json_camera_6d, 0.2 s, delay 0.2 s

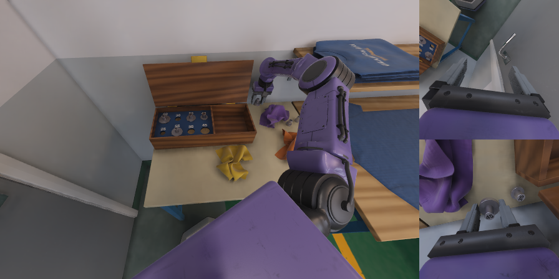R 279 -223 829, 0 50 87, -100 -1 1, 43. L -519 -12 160, 0 58 81, -85 42 -30, 94. Base. Head -31 54. Camera 615, 0 -58 -81
{"right": {"position": [0.279, -0.223, 0.829], "rotation": [-0.018, 0.865, -0.501, -1.000, -0.014, 0.012], "gripper": 0.043}, "left": {"position": [-0.519, -0.012, 0.160], "rotation": [0.520, 0.694, -0.498, -0.854, 0.423, -0.303], "gripper": 0.094}, "base": [0.000, 0.000, 0.000], "head": [-0.548, 0.948]}

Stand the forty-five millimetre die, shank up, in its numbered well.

{"right": {"position": [0.281, -0.224, 0.799], "rotation": [-0.019, 0.865, -0.501, -1.000, -0.015, 0.011], "gripper": 0.033}, "left": {"position": [-0.519, -0.012, 0.160], "rotation": [0.520, 0.694, -0.497, -0.854, 0.423, -0.303], "gripper": 0.094}, "base": [0.000, 0.000, 0.000], "head": [-0.547, 0.948]}
